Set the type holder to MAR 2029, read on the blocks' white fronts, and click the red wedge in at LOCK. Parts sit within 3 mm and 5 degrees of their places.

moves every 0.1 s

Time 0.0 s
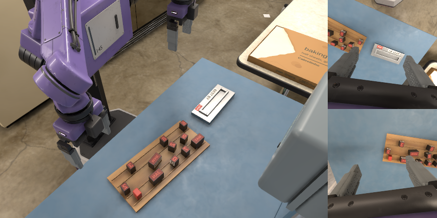C550 R462628329500600500547500588094e443555409 L518617421500600500547500588094e506558504

hold
R500502500
R501510501501502503500e500500494
R503524503503504506500e499500486
R506541506504506511500e498500475
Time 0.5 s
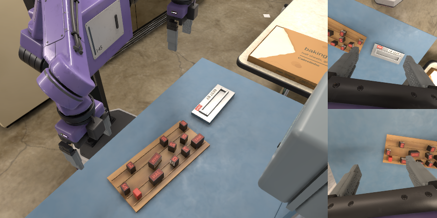C550 R462630329498600501549500587094e443555407 L518617421500600500547500588094e506558504

R511555510504507513500e496501466
R518565515503507514500e495502457
R527568520500506512500e493505452
R538566526498504507500e491508449
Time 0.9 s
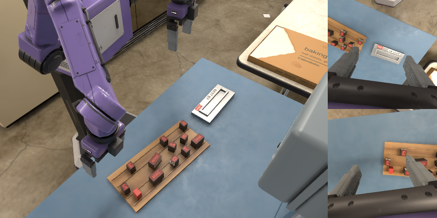C550 R467650333483598506555505583094e442555395 L518617421500600500547500588094e506558504

R549558531495503500500e488510449
R558546535495502493500e486512452
R562532536495502487500e485512457
R559520534497502484500e486512464
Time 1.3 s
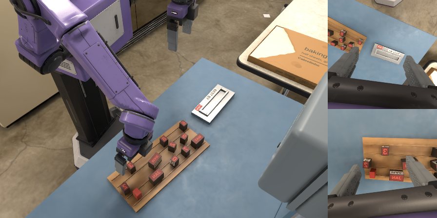C550 R484667343485599502558508581094e438559379 L518617421500600500547500588094e506558504

R549509528498502484500e488509472
R534503520499502488500e491507481
R519500511500501492500
hold
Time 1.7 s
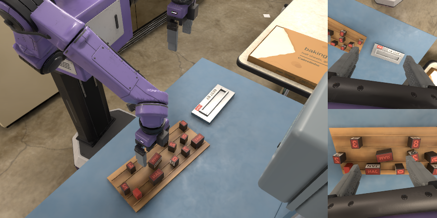C550 R497669351499600500560501580094e435562372 L518617421500600500547500588094e506558504

hold
hold
hold
R500505500500500500460
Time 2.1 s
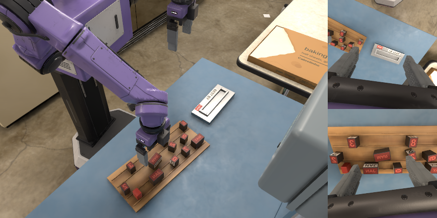C550 R497669351500600500560500580094e435562371 L518617421500600500547500588094e506558504

R500509500500500500460
R500514500500500500476
R500516500
R500517500
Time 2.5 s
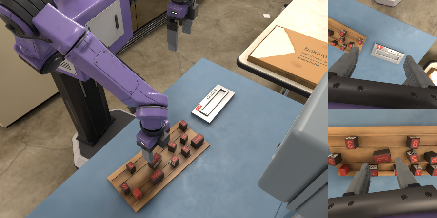C550 R498673351500600500560500580053e437563371 L518617421500600500547500588094e506558504

R500517500
R500519500
R500522500
R500524500
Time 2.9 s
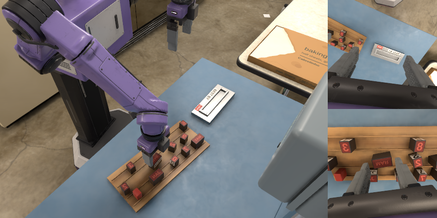C550 R498679351500600500560500580053e440566369 L518617421500600500547500588094e506558504

R500523500
R500516500
hold
hold
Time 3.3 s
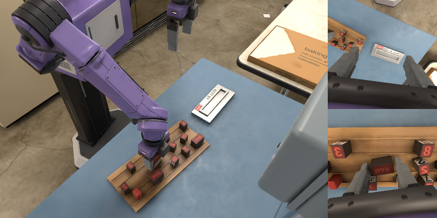C550 R498685351500600500560500580053e443568368 L518617421500600500547500588094e506558504

hold
hold
R500500500500500500460 L499500504
R500499500500500500460 L498500509
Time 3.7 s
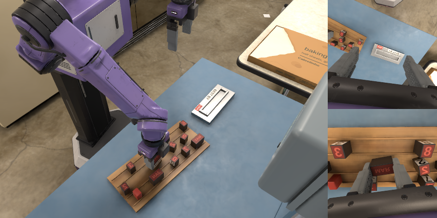C550 R498685351500600500560500580043e443568368 L518617421500600500547500588094e506558504

R500491501500500500490 L497500518
R500481501500500500490 L496499527
R500467501500500500490 L494500538
R502459503500497500500 L492499546e504501546
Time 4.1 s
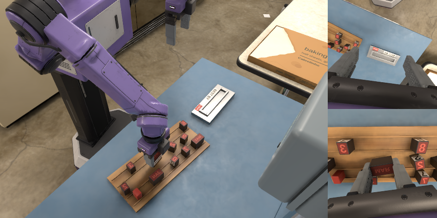C550 R498678351501600500560500580043e441566369 L516617430500600500547500588094e505557512

R511461514500485501500 L491500553e514510555
R522470527500469501500 L490500558e523521560
R534484540500454501500 L491500560e522526561
R541494547500445500500 L492500561e519532560
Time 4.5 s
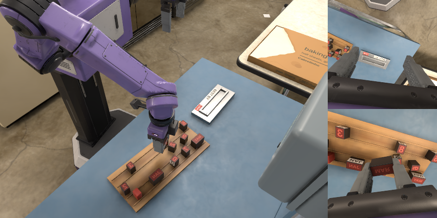C550 R505669359499600500529500596043e438563371 L513617448500600499547501588094e511562530

R544500552500440500500 L491500559e515534556
R545501553500438499500 L491500555e510533551
R545502554500438499500 L492500548e506530543
R546503554501438499500 L494500541e503527535
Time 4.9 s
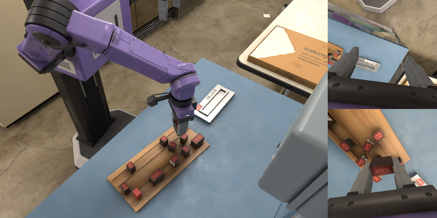C550 R518669374499600499470500595043e447569370 L511617464500600499547501588094e515572548

R546503554501438500500 L495500530e503522524
R546503554501438500500 L497500521e503517516
R545503554500438499500 L498500511
R545503554501438499500
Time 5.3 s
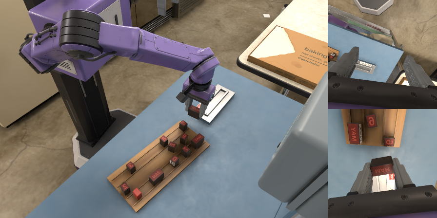C550 R533670391499600500416499554043e460579373 L510617472500600499547500588094e515579555

R545503554501437499500
R546503555501437499500
R546503555500437499500
R546504555500438499500
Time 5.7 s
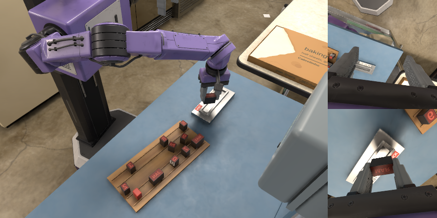C550 R547671408499600500401499486043e472591382 L510617472500600500547500588094e516579555

R544505554500439499500
R541508550500443499500
R531514537500457499500
R519519523500474499500
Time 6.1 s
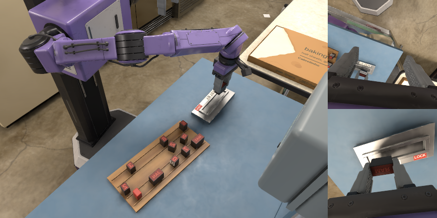C550 R562674425499600500432499427043e482607400 L510617473500600500547500588094e515579555

R509516510500488499500
R503510504
R501503501
hold
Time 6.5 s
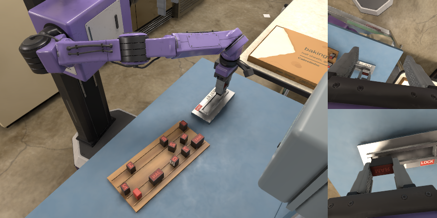C550 R563678427500600500437500422043e483612405 L510617472500600500547500588094e516579555

L500500501
hold
R500501500
R500504500
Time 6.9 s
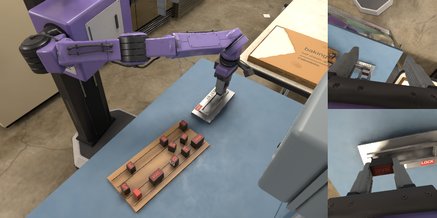C550 R563678427500600500437500422043e483613405 L510617473500600500547500588094e515579555

R500507500
R500509500
R501509501
R501510501
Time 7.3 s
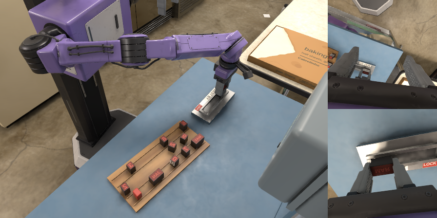C550 R563680427500600500437500422043e483614405 L510617473500600500547500588094e515579555

R501509501
hold
hold
hold
R500500500500500500510
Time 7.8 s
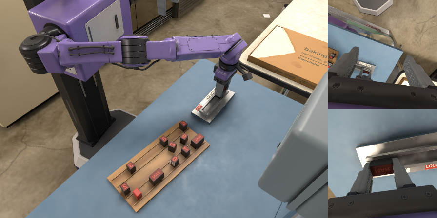C550 R564682427500600500437500422043e483616406 L510617473500600500547500588094e515579555

R500500500500500500509
hold
hold
R500499500
R500493500
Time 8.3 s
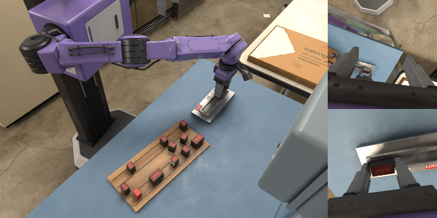C550 R564682427500600500437500422052e483616406 L510617473500600500547500588094e515579555

R500485500
R500475500
R498469498
R490470487500498500500e493474470
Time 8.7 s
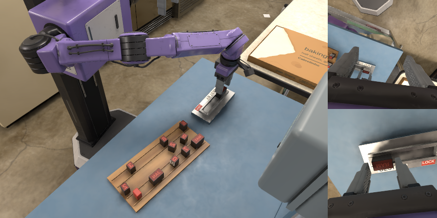C550 R564676427500600500437500422052e483612406 L510617473500600500547500588094e515579555

R478477472500497500476
R465488455501496500500
R454496442501495500500
R447502435501494501500
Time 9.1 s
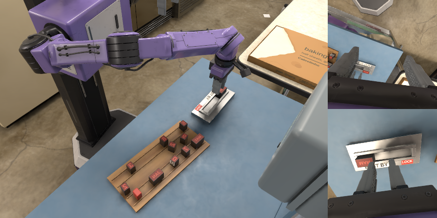C550 R557671418501600500439500421028e477601386 L510617473500600500547500588094e516579555

R444505433500494501500e456479426
R444506433500494501500e452487432
R444506433500494501500e448493437
R445506432500494501500e445497443
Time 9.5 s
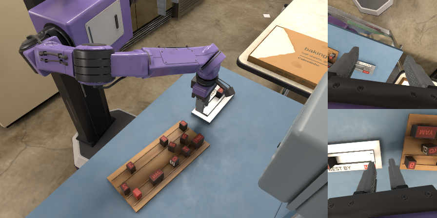C550 R539672397501600500445500417028e462594363 L510617473500600500547500588094e516579555

R445506433500494501500e443501449
R447506435500494501500
R450507439500494501500
R460505450500495501500
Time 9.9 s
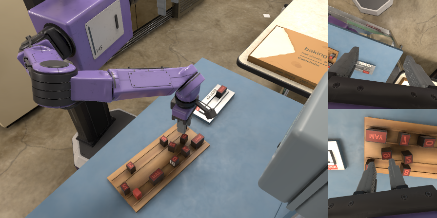C550 R520674374501600500451501413028e443595348 L510617473500600500547500588094e516579555

R470505463
R482503479
R491502490500499501500
hold
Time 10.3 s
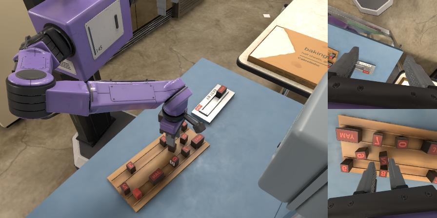C550 R512675365501600500454501411028e434596343 L510617473500600500547500588094e516579555

hold
hold
R500506499
R500512498
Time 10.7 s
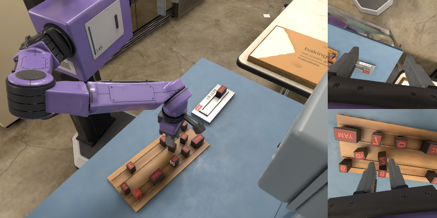C550 R512675364500600500454500411028e434596343 L510617473500600500547500588094e516579555

R500519498
R500522498e504512498
R499522499
R499519500
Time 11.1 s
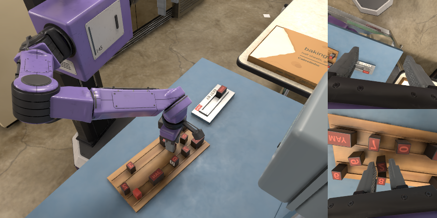C550 R512682364500600500454500411028e435600343 L510617473500600500547500588094e515579555

R500513500
R500507500
hold
hold
hold
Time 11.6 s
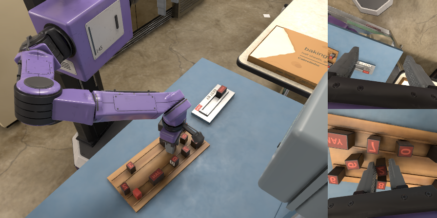C550 R512685364500600500454500411028e436601343 L510617473500600500547500588094e515579555

R500500500500500500472
hold
hold
hold
R500495500
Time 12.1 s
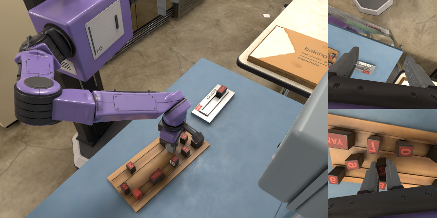C550 R512685364500600500454500411019e436601343 L510617473500600500547500588094e515579555

R500486500
R500474500
R500462501
R506459508
